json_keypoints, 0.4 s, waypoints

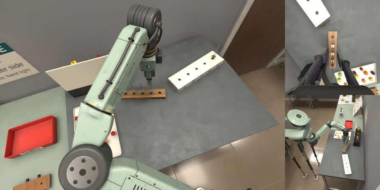R 704 27 1014, 0 0 -100, -93 36 0, 28. Base. Camera 382 125 1486, 48 -8 -88, -34 -94 -10
{"arm": {"points": [703.9, 27.5, 1133.9, 726.7, 18.5, 1014.0, 681.5, 35.8, 1013.9]}, "base": [0.0, 0.0, 0.000]}

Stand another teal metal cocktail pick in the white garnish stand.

{"arm": {"points": [703.6, 26.7, 1037.3, 726.4, 17.8, 917.4, 681.2, 35.1, 917.2]}, "base": [-0.1, 0.1, 0.000]}
